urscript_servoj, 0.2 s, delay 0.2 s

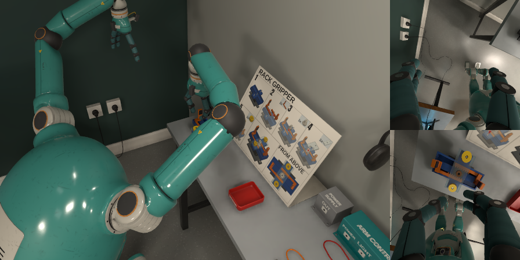R joints 155 46 -95 81 123 -92 147, 525 -20 162, -1 0 -100, 13 -99 0, 31, tips 0 -24 145, 12 24 147, -12 23 146. L joints 169 87 -103 82 -63 115 -59, 491 360 270, 0 0 -100, 0 -100 0, 126, tips 0 75 145, 12 -74 147, -12 -74 147. Torso joints 270. Base. Camera -137 -699 946, 51 53 -68, 72 -69 0
servoj([2.7013, 0.8086, -1.6554, 1.4144, 2.1454, -1.6021, 2.5685]) # right
rq_move(193) # right
set_thumb([0.000, -0.024, 0.145]) # right
set_index([0.012, 0.024, 0.147]) # right
set_middle([-0.012, 0.023, 0.146]) # right
servoj([2.9577, 1.5225, -1.8056, 1.4399, -1.1061, 2.0074, -1.0362]) # left
rq_move(0) # left
set_thumb([0.000, 0.075, 0.145]) # left
set_index([0.012, -0.074, 0.147]) # left
set_middle([-0.012, -0.074, 0.147]) # left
set_torso([0.270])
set_base([0.000, 0.000, 0.0000])

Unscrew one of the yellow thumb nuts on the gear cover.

servoj([2.6673, 0.8081, -1.6802, 1.4853, 2.1110, -1.5201, 2.7072]) # right
rq_move(192) # right
set_thumb([0.000, -0.025, 0.146]) # right
set_middle([-0.012, 0.023, 0.147]) # right
